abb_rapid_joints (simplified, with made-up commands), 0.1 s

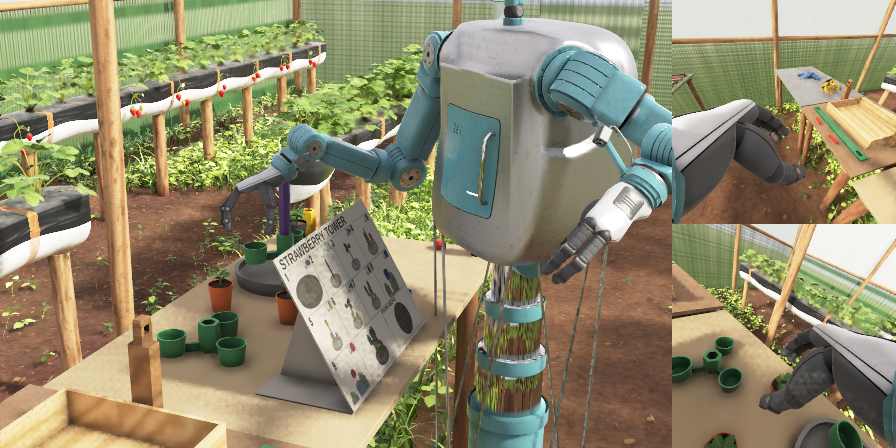R joints 7 25 -4 115 15 -70 46, 489 -284 944, 22 29 -93, 90 -42 8, 69, tips 15 5 125, 21 89 125, 4 90 125. L joints -49 35 74 130 75 -61 48, 280 522 1111, 49 -41 -77, -65 -76 0, 53, tips 15 -13 124, 21 -81 125, 4 -81 125. Torso joints 395. Base. Camera 967 1467 1520, -34 -89 -30, -93 36 0
T_ROB_R: MoveAbsJ [7.0,25.2,-4.3,115.0,15.0,-69.5,46.4], v10, fine, tool0;
T_ROB_R: g_MoveTo 68.7;
T_ROB_R: Set_thumb [15.1,5.5,124.6];
T_ROB_R: Set_index [21.1,88.7,125.3];
T_ROB_R: Set_middle [4.1,89.6,125.4];
T_ROB_L: MoveAbsJ [-49.1,35.0,73.7,129.6,75.3,-61.2,48.3], v10, fine, tool0;
T_ROB_L: g_MoveTo 53.1;
T_ROB_L: Set_thumb [15.3,-12.8,124.3];
T_ROB_L: Set_index [20.8,-80.6,125.3];
T_ROB_L: Set_middle [3.9,-81.2,125.4];
Set_torso [394.8];
Set_base [0.0,0.0,0.0];

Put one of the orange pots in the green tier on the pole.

T_ROB_R: MoveAbsJ [13.0,23.3,-7.9,106.2,7.5,-73.4,47.7], v400, fine, tool0;
T_ROB_R: g_MoveTo 71.0;
T_ROB_R: Set_thumb [15.2,3.5,124.4];
T_ROB_R: Set_index [21.1,89.4,125.2];
T_ROB_R: Set_middle [4.1,89.7,125.3];
T_ROB_L: g_MoveTo 53.4;
T_ROB_L: Set_thumb [15.4,-12.6,124.3];
T_ROB_L: Set_index [20.8,-80.9,125.3];
